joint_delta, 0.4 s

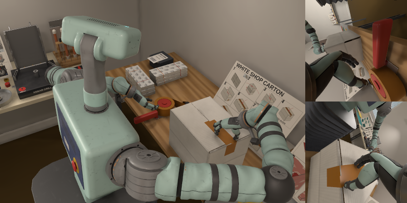R joints 81 57 -72 92 -75 76 70, 473 -98 226, 19 17 -97, -58 81 3, 54, tips 12 6 104, 18 72 105, 3 72 105. L joints -14 68 -9 116 -71 23 41, 399 330 99, 85 -2 -53, 2 100 0, 48, tips 13 -7 105, 18 -67 105, 3 -68 105. Torso joints 275. Base. Camera -132 -599 997, 38 67 -64, 87 -49 0

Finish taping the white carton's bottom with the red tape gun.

R500500501500501500500501t501499500i500501500m500500500 L500491497497493501497494t500496499i500501500m500501500 B500500500
